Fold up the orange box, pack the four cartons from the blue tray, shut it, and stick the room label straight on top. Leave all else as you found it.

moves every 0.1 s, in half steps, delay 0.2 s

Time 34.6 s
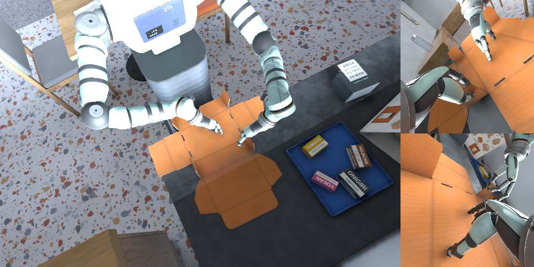C567 R487720342501600499594499466058t513490602i513586605m505537562e401645327 L526708328500600499587501550018t513465603i518453602m504415605e543670409

Ri502488502 Lt503484493
Lt502481492i497512492
L500496500t503479491
L498496500502502500500t503477490
L489494516505506493500
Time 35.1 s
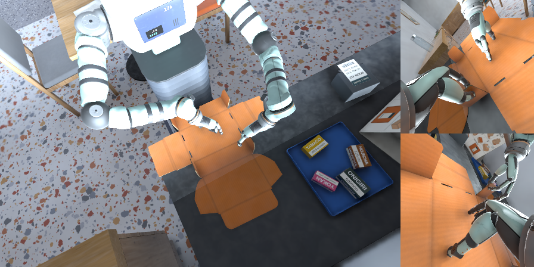C567 R487720342501600499594499466058t513490602i513586605m505537562e401645327 L526709328500600500587501550017t513465604i517456600m504415605e543670409

L479492539507512486500
L474498552509516482500
L472508553509516482500
L471522549509516484500
Rt499504501 L472536544511516484500
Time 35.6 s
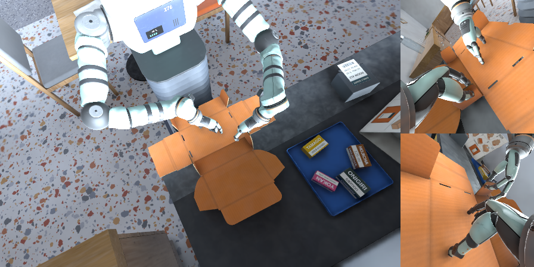C567 R488720342502600499594498466056t511492602i515584605m505537562e401646327 L523708334509600503590490543016t511463604i519453601m504415605e546670412

Ri499491502 L478544535511514484500t505495497
Rt500503501 L480546524507514486500t505496497
Rt501503501i498491502 L486532513504510491500t505497498
Ri498491501 Lt504491496
Lt502486495m500498500
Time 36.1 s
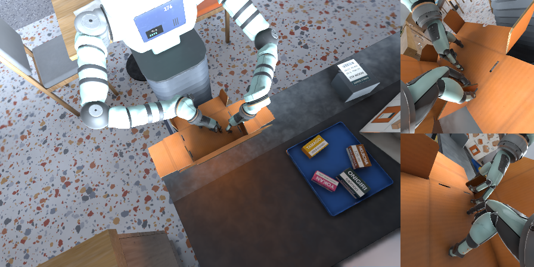C567 R487720342502600499594498467055t510492603i515583606m505537562e401646327 L517716344526596507592473530019t514468604i518457599m504415605e546674415

Rt502503500i497491501 Lt500486495m501496500
hold
Rt503503500i497491501
Ri497490501
R496510499t503504503i497491502
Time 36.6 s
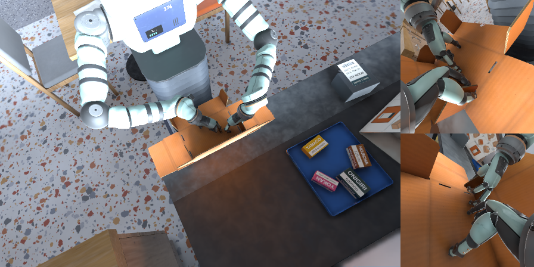C567 R487720343501600499594498467055t511492602i515583605m505537562e401645327 L517717345526596506592473529019t515469604i518458599m503416605e546674415

R491484506500502500500t503508500i498491495 L499512506499502494500
R485454517499502496500t503515493i499487488e482474493 L500512508492504491500
R473452546495500485500t501512490i501493486e463498497 L498512513490504492500
R460474575491498475500t499507492i501496489e446546507 L498512513490504492500t500486495m501497501
R459490592490500471500e451578518 L498512513490504490500t499486495m502498502
R466496596490504471500e467592529 L500512510488502490500t498486495
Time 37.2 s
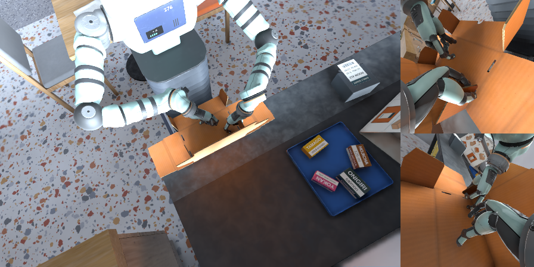C567 R483713349509600497594490467028t506513603i513569594m505538562e396644327 L516717345528596498592473530019t515469604i518458599m503416604e547676419

R478502594491510473500t505493495i500498499e485604540 L502514510488502490500m503499502
R487512588491512477500t501505501i501490498m500500498e496612552 L502514512488504490500m503498502
R496544560492512479500t500494502i499500500m500500501e495598556 L502514512490504490500t497485494m503497502
R504572530492510479500t500499495m500500501e494576550 L502514510490502490500
R524556499493506487500t499497490i499505501m500500501e511536526 L502514508494502491500
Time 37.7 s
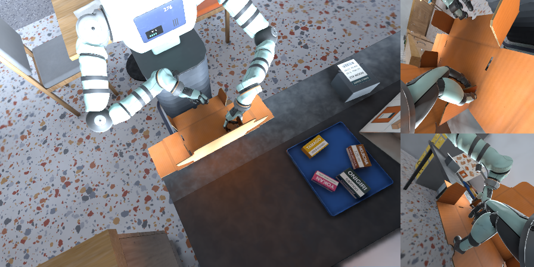C567 R477715373532594487586465463028t513510602i514563590m505537561e389670336 L516717347532593484591474532020t514470604i518459598m503416605e548680425

R544516477t500504491i500501500 L501514506
R538478476500500502500t500506502i501492498m500500498
R519454482503500504500t500496503i500501500m501500500
R512446479503500504500t499504497m500500501e511462473
R516448470501498506500m500500501
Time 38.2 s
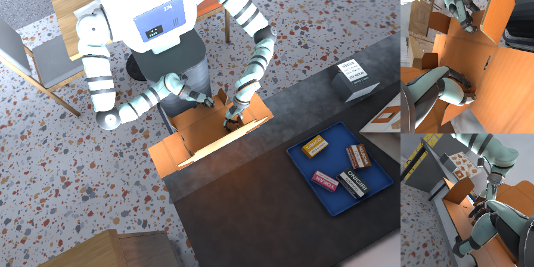C567 R485721371537591482582459461032t515505595i514563590m505537562e392678341 L516717347534591478591474532020t512470604i518459598m503416606e548682429

R521452461501498506500t497511493
R524462456501500506500t495509493
R524472456501500506500t495507494
R521480461t495505496e510460480 L501514504503502495500
R513486475t496502497 L501516506492506491500
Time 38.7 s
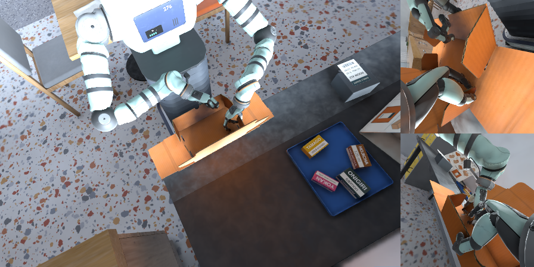C567 R489710363533593484584463460027t515512590i513568591m505537563e395667335 L516717347534591478591473533020t512471604i518459598m502416606e548682429

Rt496500497 L502518508479508486500e489530535
R501496496500500500500t496499498 L502518508472510483500
Rt496498498 L502520508472512483500
Rt497497498 L504520507472512483500
L503518505472512483500
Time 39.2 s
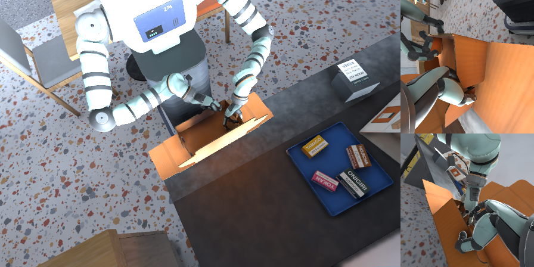C567 R491708359532593485584464460025t512515589i513568591m505537563e397662332 L516718348539583459591474533021t512472605i518460597m502416606e547686435

Rt498497498 L503516504483508487500
Rt499496499
Lt504483494m503499498
Rt499496499 Lm505498497
R498496498500498502500 Lt505484495m507496496
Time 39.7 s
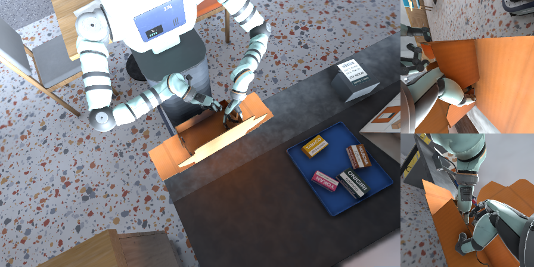C567 R491708359532593485584464460027t511513590i513568591m505537563e397662332 L516718348541572443591473532021t511472605i518461597m501415606e545691445

R486472501501494504500t500497498 Lt505484495m508497497
R472450504501488504500 Lm508497499
R451460500502478508500t502499500 Lm508498502
R434482495503470514500t502500500e433420479
R425494491505466513500e426416488
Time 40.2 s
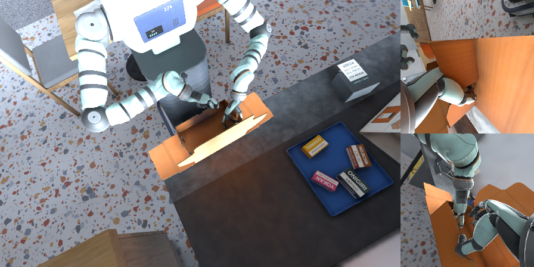C567 R487701359531594487588467466029t511511590i513568591m505537563e394657330 L517718348541572444591473532021t513472605i518461597m504415602e545690444

R424496487505468513500 Lt502485495m498501503
R420500477504472507500 Lm496502503
R416504466502476502500 Lt501486495m495503503
R412508456502482498500 Lm497501502
R408510449503486493500 Lm501497501
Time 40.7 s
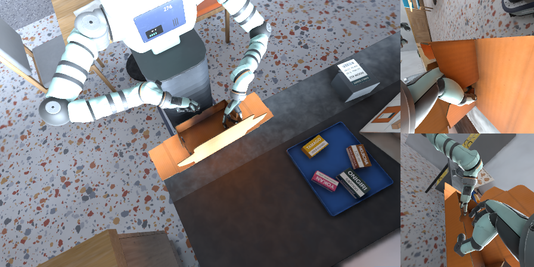C567 R466701355524597497597476491029t513511590i513568591m505537563e373637328 L516718348541572444591473531020t513472605i518461597m501417606e545690444

R407512445502488491500 Lt502485495m506493500
R407514445500488492500
R408518449500490492500 Lt503485495m506495498
R411526454500494492500 Lm508493496
R417542463500502492500
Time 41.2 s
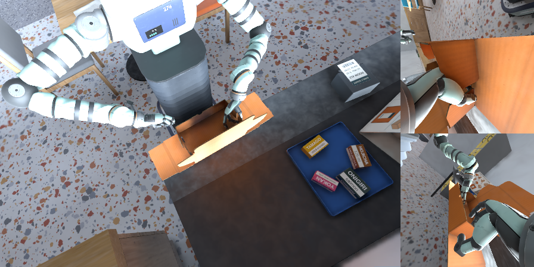C567 R441704341532595501595468504029t513511590i513568591m505537563e348627340 L516718348541572444591472532020t512472605i518461596m500418607e545690444

R422558477501512494500 Lm508491496
R424568485499518494500 Lm509490498
R427572490498522492500 Lm508492500
R427576492498524492500
R427578492499522494500
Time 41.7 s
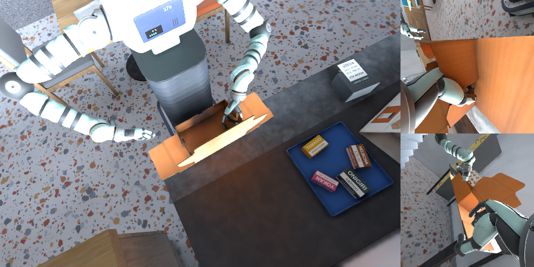C567 R418718333539592498592461496029t513511590i513568591m505537563e335633351 L516718348542572444591472532021t513472605i518461596m504415602e545690444

R427578492499522494500
R431572491499522494500
R456546496499516496500
R486516501
Lm498501503
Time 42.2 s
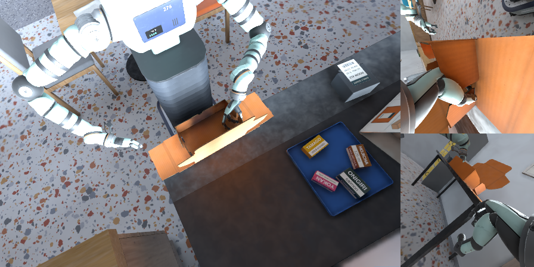C567 R399739330544589489586455478029t513511590i513568591m505537563e330647360 L516718348541571444591473532021t513472605i518461596m505416603e545691444

Lt502486496m497504503
Lm496506504
Lm498504503
Ri500500501 Lm501499502
Rt501498504i500503505m500500504 Lm505493500
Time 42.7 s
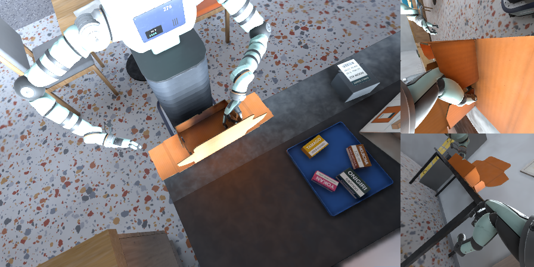C567 R398740330544589488586455477029t513511590i513568591m505537563e329649361 L516719348541572444591472531020t512473605i518462596m500419606e545690444

Rt502493510i501510512m499503519
Rt499486513i502517512m498522537 Lm505493497
Rt500482509i504516507m498542537 Lm508492496
Rt501485504i504508503m499550524 Lm508493496
Rt501492501i503503501m500530508 Lt503486496m508490496
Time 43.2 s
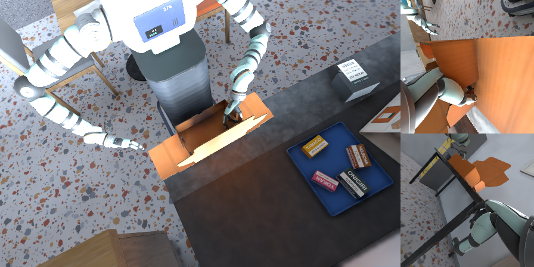C567 R398740330544589488586455477050t514501602i514582604m504545590e329649361 L516719348542572444591472532020t512473605i518462596m501418606e545690444

Rt499497499i502502500m500518500 Lm509488498
Lt502487496m508492500
Ri501509496m500508499
Ri501507497m500515496
Rt500499500i502506497m500516495
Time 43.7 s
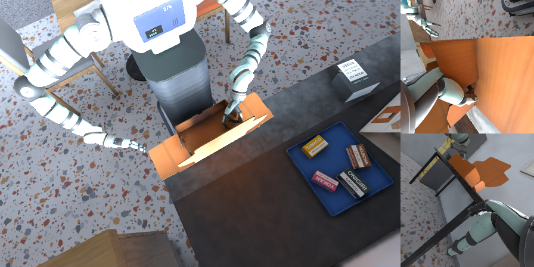C567 R398740330544589488586455477081t513490603i518589604m503589605e329649361 L516718348542571444591472532021t512473605i518462596m505415603e545690444

Ri502506497m501516494
Ri502506496m501515492
Rm500514492
Ri501506497m500511494
Ri500506496m500507496
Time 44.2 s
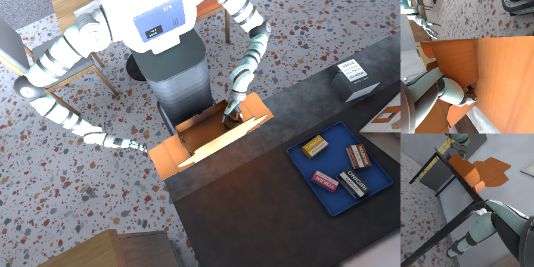C567 R398740330544589488586455477081t513489603i520596601m504611597e329649361 L516718348541571444591473532021t512473605i518462596m505416603e545691444

Ri500506496m500505497
Ri500506496m500505497
Ri501506496m500505497
Ri501506496m500504497
Ri501506496m500504496
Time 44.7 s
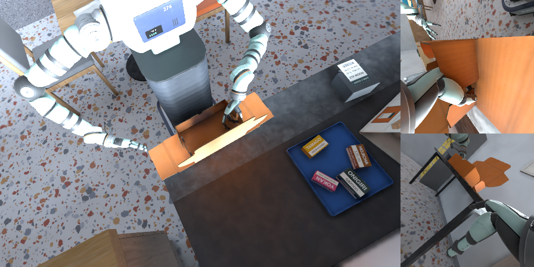C567 R398740330544589488586455477081t513489603i520600599m504623591e329649361 L516718348541571444591473532021t512473605i518462596m505416603e545691444

R510498498i500506496m500504496
R546500485i500506496
R573494475500502500500i500506496
R553464481501500504500i501505495
R525432491501494506500i501505495
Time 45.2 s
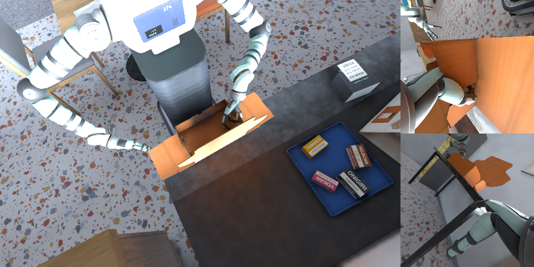C567 R405740328544589488586454477081t513489603i521607594m504629585e331651360 L516718348542571444591473532021t512473605i518462596m505416603e545691444

R514418489502482510500i501505495
R515416485503472514500i501505495m500500501
R522418487503468516500i500505495m499499502
R529420494501466516500i500505495m499501500
R536428499501466514500i500505495m500503496
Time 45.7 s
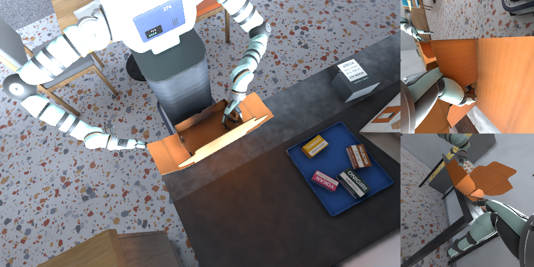C567 R412722324537593495592463489081t513489603i522611591m504627588e334637353 L516718348542571444591473532021t512473605i518462596m505416603e545691444

R542436504501466516500i501505495m502505493
R551440510500468518500i501505495m503505494 Lm496500503
R560444513498470521500i501505495m504505494 Lm495503503
R564450516496470523500i500505495m504505494 Lm494506504
R558460517494474522500i500505494m503504493e564454465 Lm497503503
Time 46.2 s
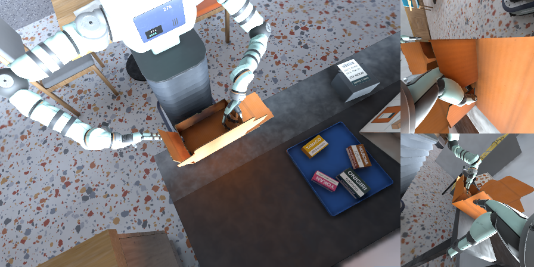C567 R422704325521598504596478518081t513489603i522616587m504628587e342622346 L516718348541572444591473532021t512473605i518462596m504417604e545691444

R535476511496486513500i500504495m500504493e541468480 Lm501498502
R511490504499496504500m497504493e513494493 Lm506493500
Ri501503496m494504493e504504497
Rm493504493 Lm508493496
Rm493504493
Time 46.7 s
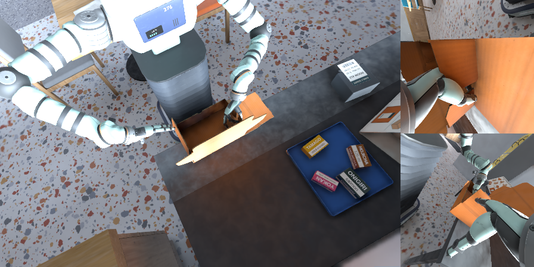C567 R431698327508600503594491533081t513489603i522620582m505632582e353613339 L516719348541572445591472531020t512473605i518462596m499419607e545690444

Rm497504493 Lm508494496
Rt500502501i499500500m501501498 Lm508491496
R526484499498494502500t500507501i496474520m505458526 Lm509489498
R564464495497486507500t500512501i495457524m505444527 Lm508492500
R584464493496480509500t500512501m503449519
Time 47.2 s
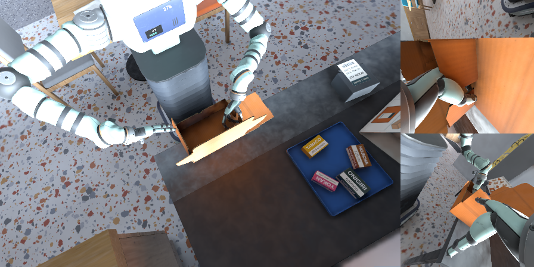C567 R432698327508600503594491534081t513490603i522620582m499633580e353613339 L516718348542572444591472532021t512473605i518462596m504416602e545690444

R584478493496480509500t500511500
R576494495497486507500i500492501m500491500 Lm497503503
R569504498497492505500t500503499i500494500m500495500 Lm496507504
R562516502t500500498i500495500 Lm495507504
R554528506498498500500t500502500i500493500m500497500 Lm497506503
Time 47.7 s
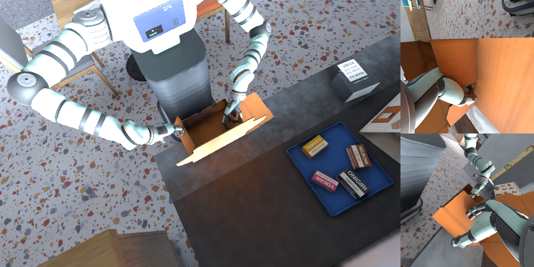C567 R452693325501600501588499548057t513506606i518578605m504574605e373610331 L516718348541572444591473532021t512473605i518462596m504417604e545690444

R542538506t501515499i499488499m500494499 Lm500499502
R527546503t500499500i500503500m500501500 Lm504491500
R512548500495502497500
R499548496491502496500t499492500i500511501m500506501 Lm507491497
R488544492487500495500i500509500m500502500 Lm508492496
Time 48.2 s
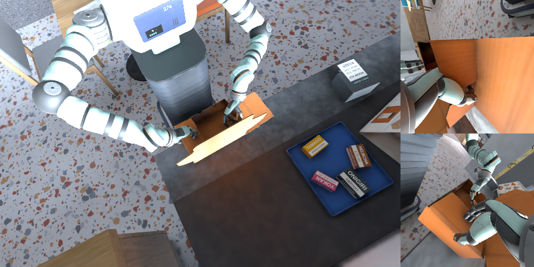C567 R464702325500600500587500549043t513512605i518565605m504570605e387616327 L517719348542572445591472531019t513473605i518462596m500421607e545690444

R480538490484500491500i500504500
R482538489484500491500 Lt501487496m508489497
R490544492487500495500i500499500 Lm509486498
R496538493491502498500i499497500m499497501 Lm509488498
R495524495494502499500i500494500m500494501
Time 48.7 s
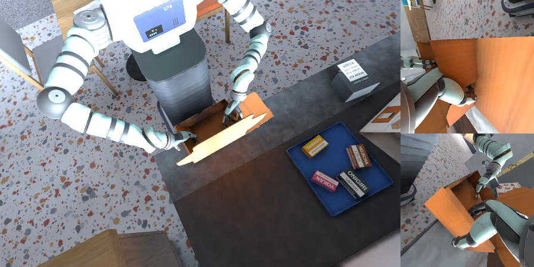C567 R462713323508599488587499550059t513506605i518578605m504577605e384623326 L517719348542572445591472532020t513472605i518461597m503418603e545690444

Ri500492501m500492501
Ri500490501m500491501
Ri500493501m500494501
Rt500504500i500495501m500499500
Ri500496501
Rm501500500
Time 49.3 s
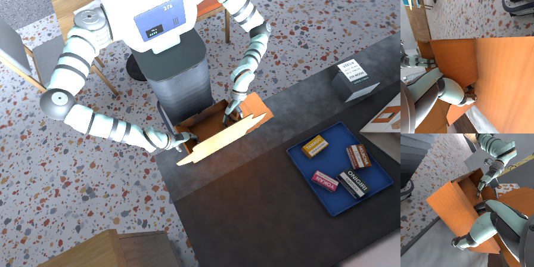C567 R462715323511598485587498549061t512505605i517579604m503578605e384626326 L517719348542572444591473533021t513472605i518461597m504416603e545690444

R493510493t500503500i500496501
Rt500504500i501496501
Rm500499501
Rt500503500i500496501
Rt500503500
R493508495499500504500m500499501
Rt500502500i500496501
R495508497t500502500
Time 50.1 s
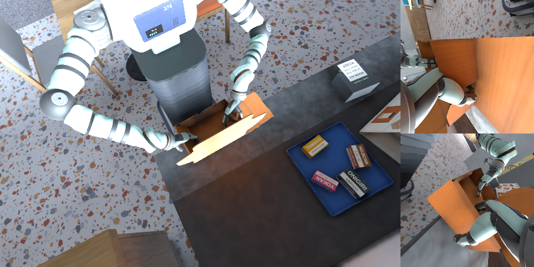C567 R462715323510598485587498549057t513513605i517583604m503582605e384626326 L517719348542572444591473533021t513472605i518461597m504417603e545690444

R495508497t500502500m500499500
Rt500502500
Rt500502500
Rt500502500
hold
Rt500502500
Rt500502500
hold
Rt500502500
Rt500502500
Rt500502500
Rt500502500
Rt499503500
hold
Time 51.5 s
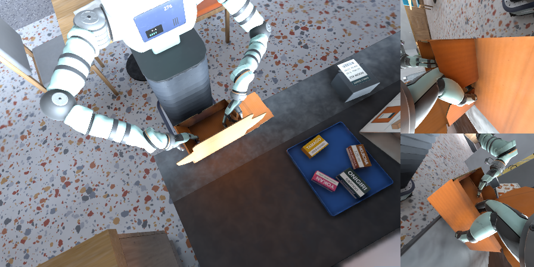C567 R462716323510598485587498549051t513520605i517584604m503583604e384626326 L517719348542572444591473533021t513472605i518461597m504417603e545690444

Rt500502500
Rt500503500
hold
Rt500503500
hold
Rt500502500
Rt500503499i500491502m501496501
Rt500504498i500490502
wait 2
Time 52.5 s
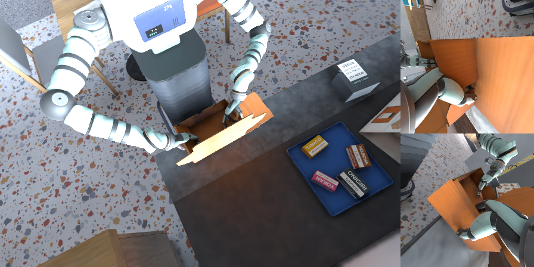C567 R462716323510598485587498549045t513525605i517584604m503583605e384626326 L517719348542572444591473533021t513472605i518461597m504417603e545690444

hold
hold
hold
Rm500497500
hold
Rt501503499
hold
hold
Ri500492501
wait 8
Ri501492502
hold
Rt500503500
hold
hold
R494508499487502496500t500503499
R494512499473502489500
R494512501471500487500i500492501
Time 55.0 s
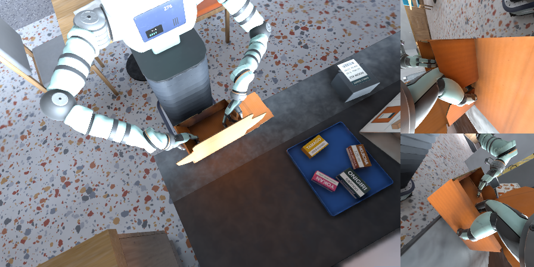C567 R462716322511598484587498549045t513525604i518583605m503582604e384626326 L517719348542572444591473533021t513472605i518461597m504417603e545690444

R494512501473500487500
R494512499480500492500t501505499i500491501
R494512499487500496500t501506499i500491501m500497501
R493514497491502498500t501507498i500491501m500496501
R493514497494502499500t502508498i500491501
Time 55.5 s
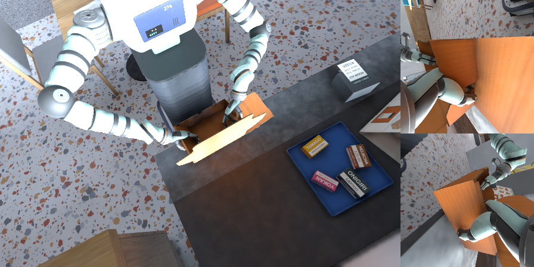C567 R462717323522590463587499550044t513525604i518582605m503582604e386621326 L517719348542572444591473533021t513472605i518461597m504417603e545690444

R496510499496500501500t502509498m500493501
Ri500490501
R493508497t502511497i500490501m500494500
Rt502512497i500489502
Rt503513496m500494500
R495504497505500503500t503513496i500488502
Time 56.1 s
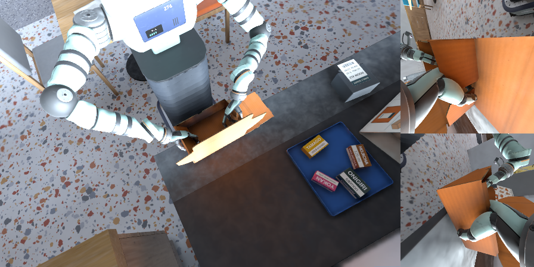C567 R462718323523589460587500549042t512526604i518580605m503581605e388621326 L517719348542572444591473533021t513472605i518461597m504417603e545690444

R495500495514500507500t503514495i500487501m500493500
R495498495518500509500
R497494495518500509500t503516495i499485501m500493500
R497492495518500509500 Lm499501503
R497490496518500509500t503517494i498484501m500492500 Lm498504504
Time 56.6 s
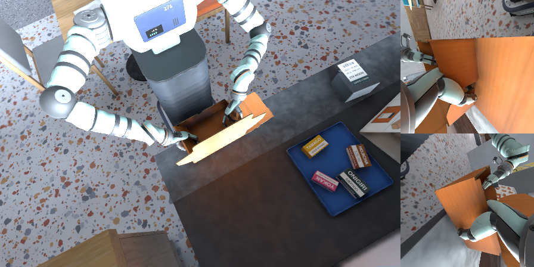C567 R462718323518593468587500549041t512527603i518580605m503581605e386622326 L517719348541572444591473533021t513472605i518461597m504416602e545690444

R497488496518502509500t503518493i498483500 Lm498507504
R497488496518502509500t504519493i499482501 Lt500487496m499507504
R498490498 Lm502502503
Rt505520492i498481500m500492499 Lm505497502
hold
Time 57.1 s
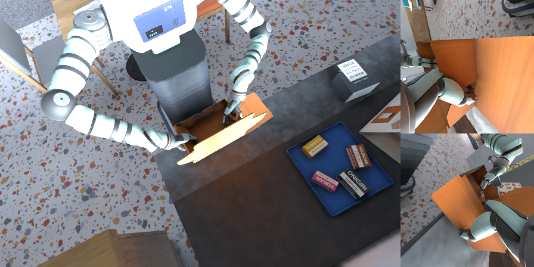C567 R462717322509598483587501549039t512528603i518580605m503580605e385625326 L516719348541572444591473531019t513472605i518461597m500421606e545690444

Rt506522491i498479500m500491499
hold
Lt501487496m506489497
R496492501504500497500 Lm508490497
Lt500487496m508490497
R498494498 Lm508487497
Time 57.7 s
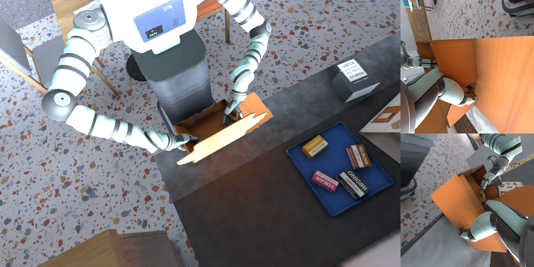C567 R462717322508598484587501549038t512528603i519579605m503579605e386625326 L516719348541572444591473532019t513472605i518461597m501420606e545690444

Lt499487496m509484497
Lm509485498
hold
hold
R498496500488502490500
R496498503474502481500
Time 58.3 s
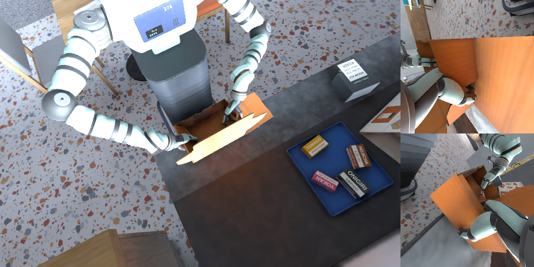C567 R462717322507598484587501549038t513528604i519579605m503578605e386625326 L517719348542572444591473533020t513472605i518461597m502417603e545690445

R497498505471500479500
R499500504476500482500
R499502504485500487500
R499504504492500491500
R500506502495500493500
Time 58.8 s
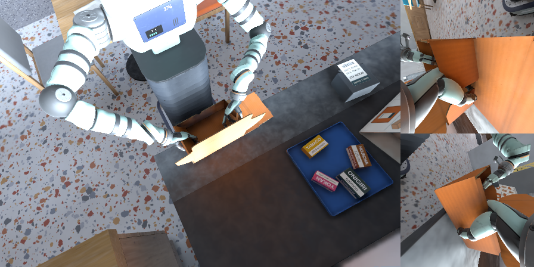C567 R461718322519591463587501549038t514527604i518578605m504579605e388620326 L517719348542572444591473533020t513472605i518461597m503416604e545690445

R500508502495500495500
R498510502
R498508502499500496500
hold
hold
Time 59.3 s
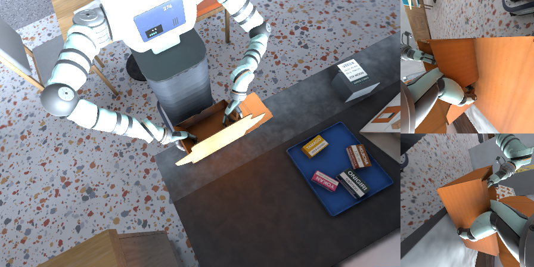C567 R461719322521589460587502549037t514527604i518576605m504578605e390619326 L517719348542572444590473533020t513472605i518461597m503416604e545690444

R500506500506500499500i498484500
R502502500513500504500
R502498498517500505500
R502494498518498507500
R502490498518498507500
R502488498520500506500
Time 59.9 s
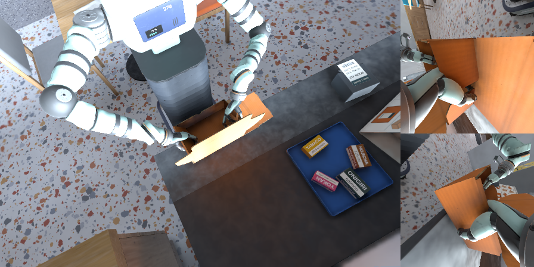C567 R461719322517593467587501549037t513527604i517576605m504577605e387622326 L517719348542572444590473533020t513472605i518461597m503416604e545690444

R502486498520502506500e480526500
R500486500518502507500
R500490500513500504500 Lt501488496m501498502
Lm502500503
Lm503502503
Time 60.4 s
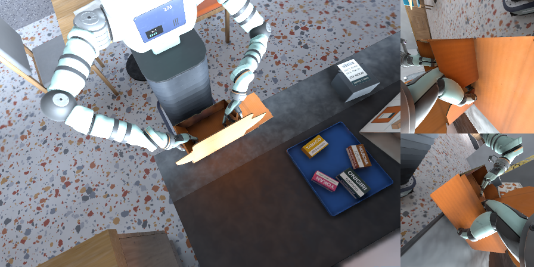C567 R461717322508598482587502549037t513527604i517577605m504577605e385626326 L517719348541572444591473533020t513472605i518461597m503416604e545691445

Lm505501503
Lt500488496m506498502
Lm508496501
hold
hold
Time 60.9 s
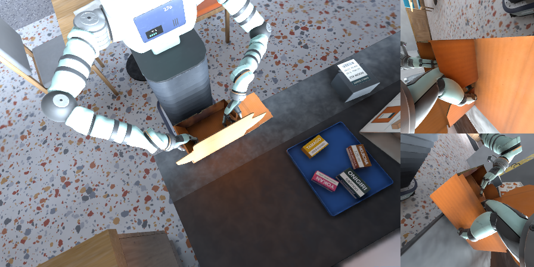C567 R461717322508598484587501549037t513528604i517578605m503577605e385626326 L516718348540572444591474531019t513472605i518460597m502419605e545690444

hold
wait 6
R498496502490502490500
R499498504478502484500
R499498506474500483500
R500498508476500482500
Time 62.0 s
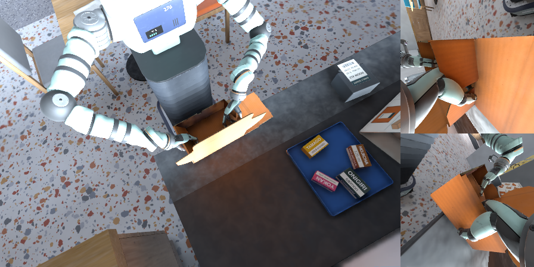C567 R461718322511597478587501549037t513528603i517577605m504578605e384626326 L516718348541572444591474532019t513471605i518460597m503419605e545691445

R499500506485500487500
R501502504492500491500
R501504504495500493500
R501506504495500495500
R501508504495500495500t504521492i500484500
